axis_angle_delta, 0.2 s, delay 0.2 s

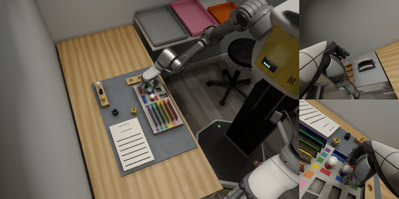R 436 -459 82, 3 3 -100, 96 -28 2, 43, tips 14 22 134, 26 80 136, 7 81 136, -11 44 71. L 648 223 557, 0 0 -100, -100 0 0, 104, tips 9 10 133, 25 -112 135, 7 -113 135, -11 -113 131. Base. Camera 920 198 1156, -34 -46 -82, -81 59 0

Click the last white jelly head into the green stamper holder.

right position: 0.0 -0.1 0.7; gripper: 4.3; thumb: 0.0 0.0 0.0; index: 0.0 0.1 -0.1; middle: 0.0 0.0 0.0; ring: 0.0 0.0 0.0
left position: 0.0 0.0 0.0
base: 0.0 0.0 0.0
